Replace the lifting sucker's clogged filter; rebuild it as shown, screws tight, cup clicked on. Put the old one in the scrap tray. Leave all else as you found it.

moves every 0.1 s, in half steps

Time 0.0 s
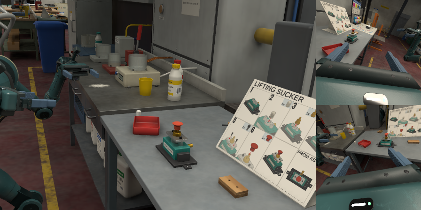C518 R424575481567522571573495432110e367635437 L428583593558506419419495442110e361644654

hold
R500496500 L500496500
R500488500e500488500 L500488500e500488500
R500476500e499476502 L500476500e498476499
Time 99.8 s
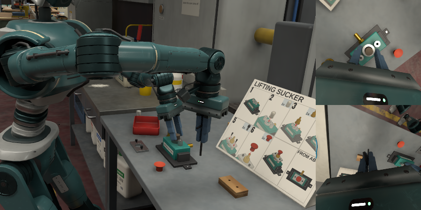C518 R536592457500600500418500557005e475528412 L525618522530594483449500414038e485583602

hold
L498500499500500500462
hold
L500500500
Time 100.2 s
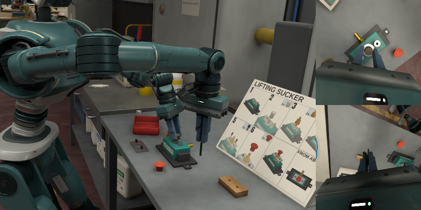C518 R536592457500600500418500557005e475528412 L525618522530594483449500414022e485583602

hold
hold
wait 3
L500486500
L502472501
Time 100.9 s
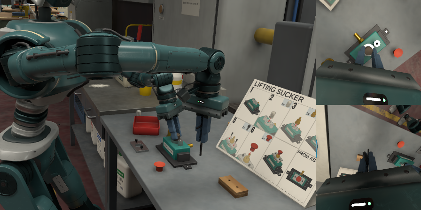C518 R536592457500600500418500557005e475528412 L524617522530594483449500414020e485582602

L501454503
L494446510499504502500
L478460543501514503500
L463478578501526503500
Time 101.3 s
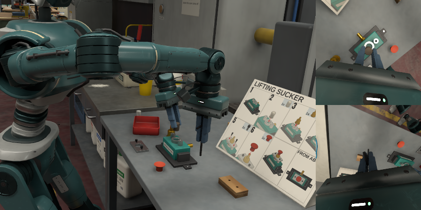C518 R536592457500600500418500557005e475528412 L523607526529594482445500417020e486578606

L451498601501532503500
L446508606502534501500
L446514606500534500500
L448516607499534502500
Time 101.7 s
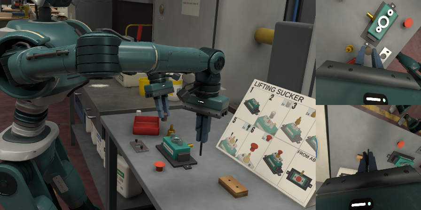C518 R536592457500600500418500557005e475528412 L512608549523594476426501433020e470574630

L447518608499534502500
L448518607498534499500
L449516600498534499500
L456516590500530500500
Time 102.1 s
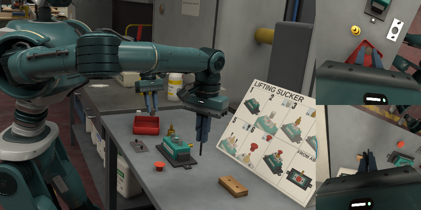C518 R536592457500600500418500557005e475528412 L500612572516594470411500454020e445562648

L472524560500520500500
L487530529
L495520508502502501500
hold
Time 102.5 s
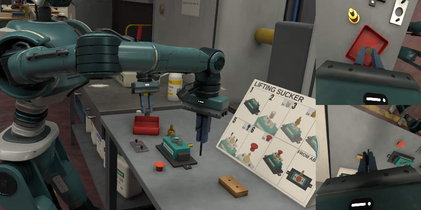C518 R536592457500600500418500557005e475528412 L496617581513594468407500462020e436556651

L500500500
hold
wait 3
L502520501
L502540501
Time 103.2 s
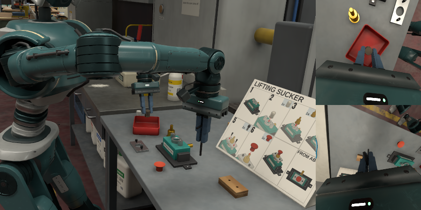C518 R536592457500600500418500557005e475528412 L496619581513594469407500462020e437556651

L502552501
L500554500
L499544502
L497530501
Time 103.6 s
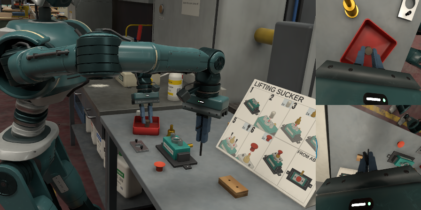C518 R536592457500600500418500557005e475528412 L497629581513594469407500462020e438560650

L500514500
hold
hold
L500500500500500500518
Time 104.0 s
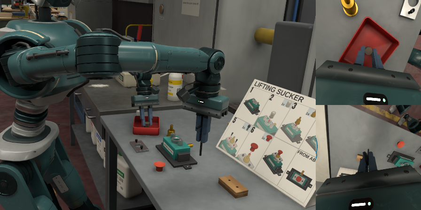C518 R536592457500600500418500557005e475528412 L497631581513594469407500462020e438561650

hold
hold
hold
L500496500
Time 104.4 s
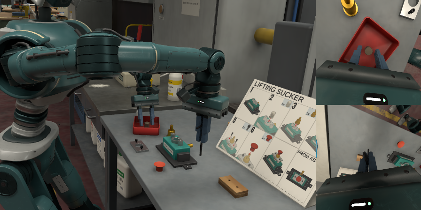C518 R536592457500600500418500557005e475528412 L496631581513594469407500462038e438561650

L500480500
L501458503
L497434508500498500500
L493426519500492500500
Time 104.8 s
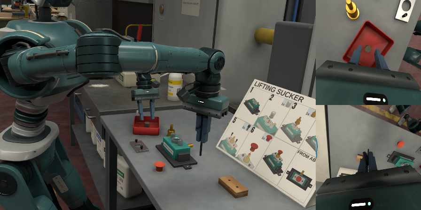C518 R536592457500600500418500557005e475528412 L496622582513594469408500462038e436557651

L484448556500478500500
L475476593500464500500
L470490609498456499500e412396497
L468494612498456499500e413408488
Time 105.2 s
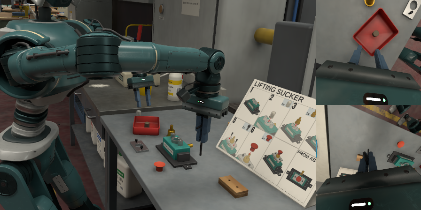C518 R536592457500600500418500557005e475528412 L491615599520594473420500441038e421538653

L469496610500458500500e426424482
L473504596500462500500
L482520559500476500500
L492530524
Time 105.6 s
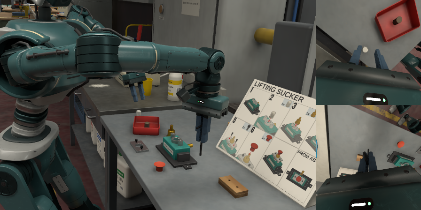C518 R536592457500600500418500557005e475528412 L486616618527594478438500421038e409526649

L499522506
L500508500
hold
hold
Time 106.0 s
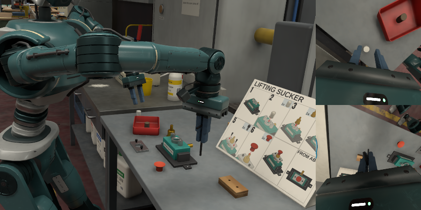C518 R536592457500600500418500557005e475528412 L486619619527594479438500421038e410526650

hold
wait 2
L501516503500498500500
L500534504
L499546506
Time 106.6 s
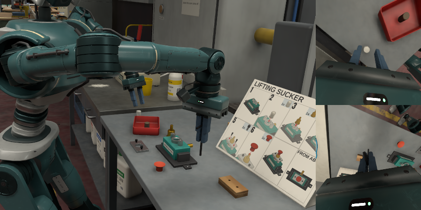C518 R536592457500600500418500557005e475528412 L486623619527594479439500421038e412528650

L499548506502500501500
L500540504
L501528503
L500514500
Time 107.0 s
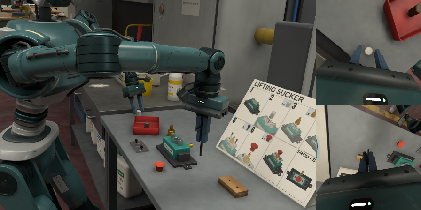C518 R536592457500600500418500557005e475528412 L486631620527594479439500421038e416532652

hold
hold
L500500500500500500462
hold
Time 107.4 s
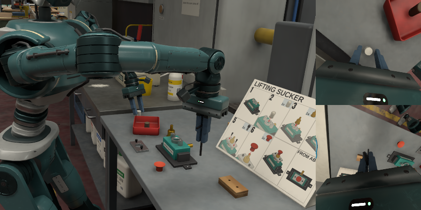C518 R536592457500600500418500557005e475528412 L486632620527594479439500421033e416532652

hold
hold
hold
hold
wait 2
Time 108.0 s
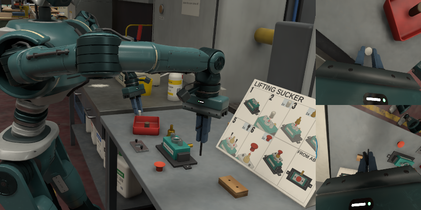C518 R536592457500600500418500557005e475528412 L486632620527594479439500421020e416532652

L500478500
L501456494
L509446470500498500500
L521448443
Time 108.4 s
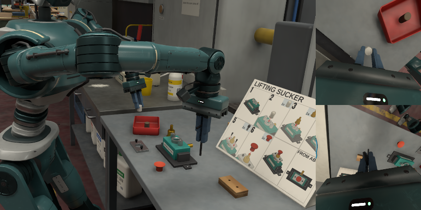C518 R536592457500600500418500557005e475528412 L487623616527594480440500420020e414529651

L531458416500498500500
L539470395500496500500
L542476387500496500500
L542476387500496500500
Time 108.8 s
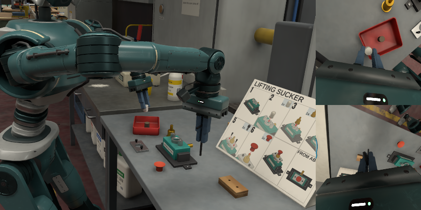C518 R536592457500600500418500557005e475528412 L495616593527594481441500419020e424541653

L542474387498496499500
L542474387498494499500
L541476389e622596448
L541476389500496500500e626580430
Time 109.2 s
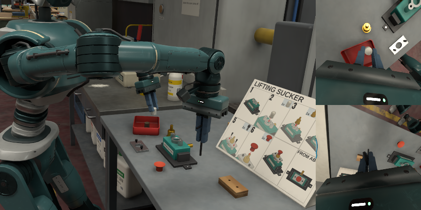C518 R536592457500600500418500557005e475528412 L504610569529594481444500417020e448564646

L540476386500496500500e625560415
L540480386500496500500
L541486384500496500500
L540490386
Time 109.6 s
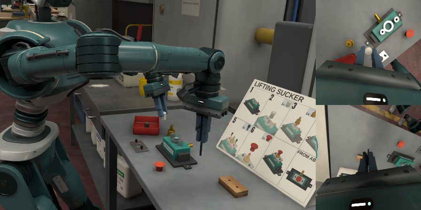C518 R536592457500600500418500557005e475528412 L513606543529594482447500415020e474575626

L539496392498498499500
L534502403498496499500
L522514434
L511524467
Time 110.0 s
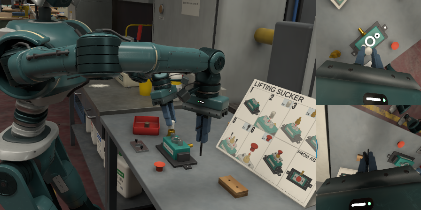C518 R536592457500600500418500557005e475528412 L520607526529594483449500414020e486578606

L504518490
hold
L500500500500500500500
hold
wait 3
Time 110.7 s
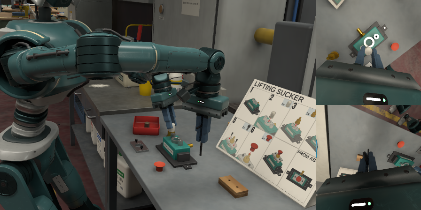C518 R536592457500600500418500557005e475528412 L520609525529594483449500414020e486579605

L514508492
L524516484
L521522485
L515526491
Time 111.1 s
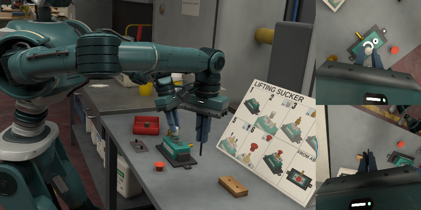C518 R536592457500600500418500557005e475528412 L523612523529594483449500414020e487580603

L508526495
L503522499
L500520500
L499518502
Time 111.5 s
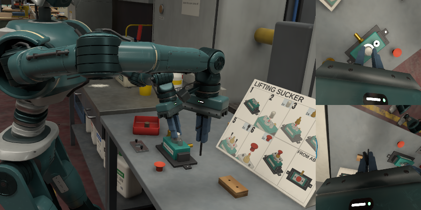C518 R536592457500600500418500557005e475528412 L525617522529594483449500414020e486582602

L500510500
hold
hold
L500500500500500500500
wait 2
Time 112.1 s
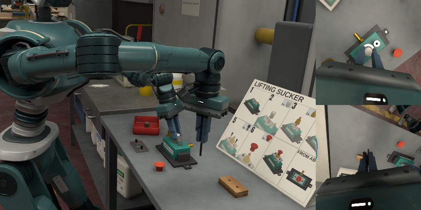C518 R536592457500600500418500557005e475528412 L525617522530594482449500414020e485582602

hold
L500500500500500500518
hold
hold
hold
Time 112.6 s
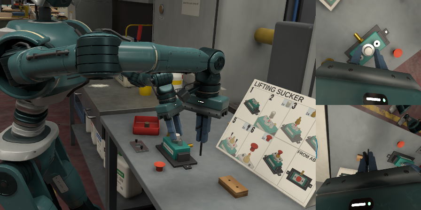C518 R536592457500600500418500557005e475528412 L525617522530594482449500414038e485582602

hold
hold
L500494500
L500480500
L500466512501500503508
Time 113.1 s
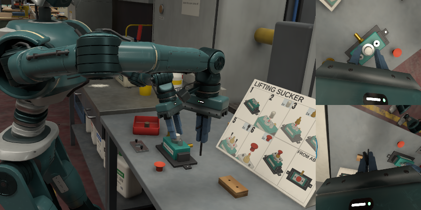C518 R536592457500600500418500557005e475528412 L525615522530594482449500414038e486581602

L498460537
L497468566500500500500
L495490591
L493508606
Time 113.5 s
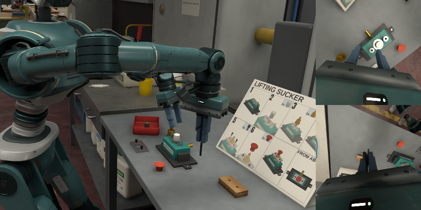C518 R536592457500600500418500557005e475528412 L524609532529594482449500414046e482578613

L491512612
L492514608
L494516597
L496520578
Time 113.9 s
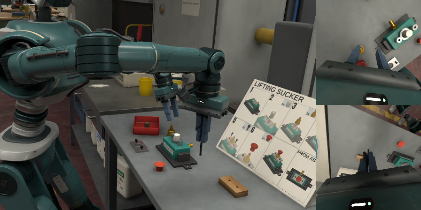C518 R536592457500600500418500557005e475528412 L522613559529594482449500414046e467574632

L499530544
L499530513
L499518502
hold
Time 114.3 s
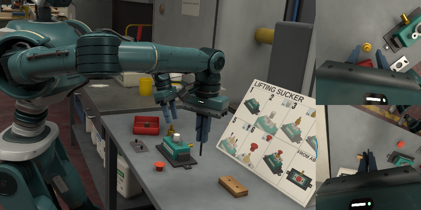C518 R536592457500600500418500557005e475528412 L522618564529594482449500414046e463574635

hold
hold
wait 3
L502518501
L503536499
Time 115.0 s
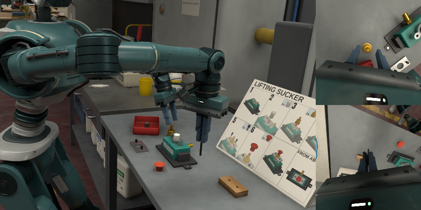C518 R536592457500600500418500557005e475528412 L522621564529594483449500414046e463575635

L500550500
L502556501501500498500
L500548500
L500532500
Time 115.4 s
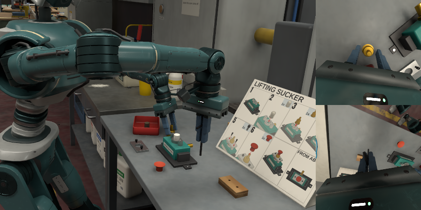C518 R536592457500600500418500557005e475528412 L522631564529594483449500414046e461579634

L500514500
hold
hold
L500500500500500500460
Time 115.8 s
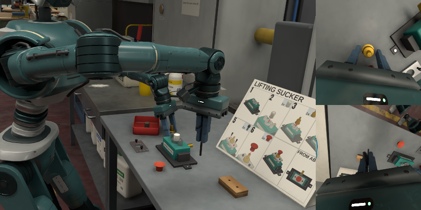C518 R536592457500600500418500557005e475528412 L523632564530594483449500414046e461579634

L500500500500500500460
L500500500500500500460
L500500500500500500466
hold
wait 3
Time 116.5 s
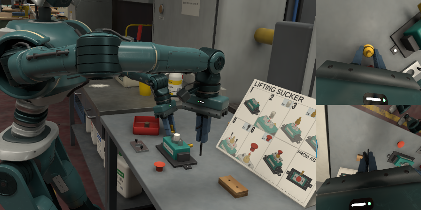C518 R536592457500600500418500557005e475528412 L523632564530594483449500414029e461579634

L500480500
L499460497
L498442480
L495436459
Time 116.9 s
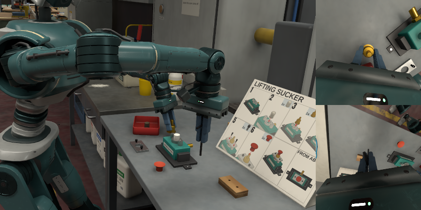C518 R536592457500600500418500557005e475528412 L522625563530594483449500414029e463577634

L493440432
L490448409
L490452399
L490452399
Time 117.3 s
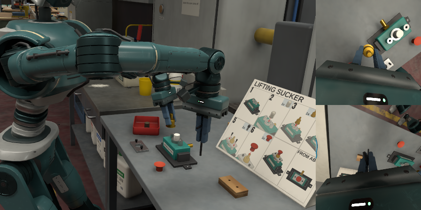C518 R536592457500600500418500557005e475528412 L520614547530594483449501414029e475579622

L489454404
L491462417497500501500
L493486444
L497510475
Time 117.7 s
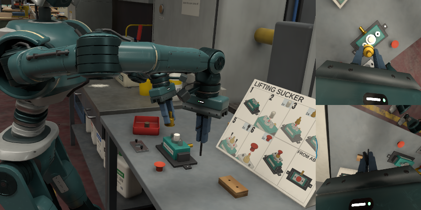C518 R536592457500600500418500557005e475528412 L518605527529594482449500414029e485579607

L498512492
hold
L500500500
hold
hold
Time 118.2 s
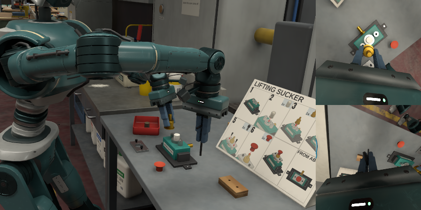C518 R536592457500600500418500557005e475528412 L518607526529594482449500414029e485580606

hold
L500500500
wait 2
L515502491
L529506483503500499500
L533512481
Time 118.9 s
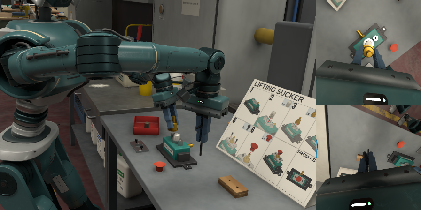C518 R536592457500600500418500557005e475528412 L522608524529594483449501414029e486579603

L528516482
L514520490
L504522498
L502520501
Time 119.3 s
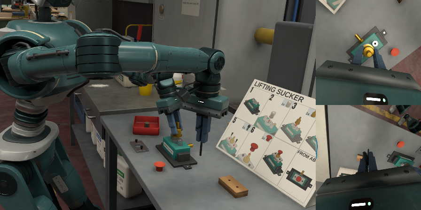C518 R536592457500600500418500557005e475528412 L525613522530594483449501414029e487581601

L500518500
L500520500
L499518502
L499510502
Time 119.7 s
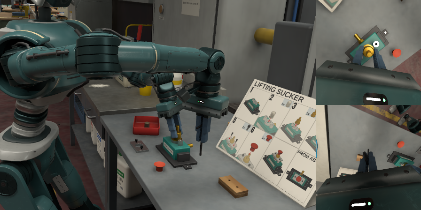C518 R536591457500600500418500557005e475528412 L525616522530594483449501414029e486582601

hold
hold
L500500500500500500500
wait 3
L500500500500500500517
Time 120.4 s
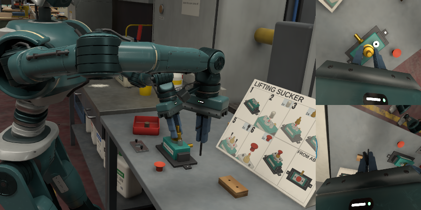C518 R536592457500600500418500557005e475528412 L525616522530594483449501414029e486582601

hold
hold
hold
L500494500
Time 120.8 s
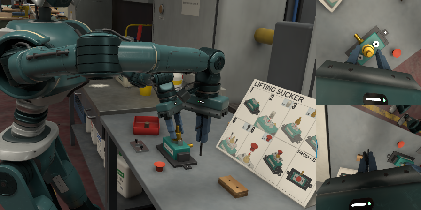C518 R536592457500600500418500557005e475528412 L525616522530594483449501414046e486582601

L500478500
L496456502502502501518
L488436504502506501500
L468438510502516504500
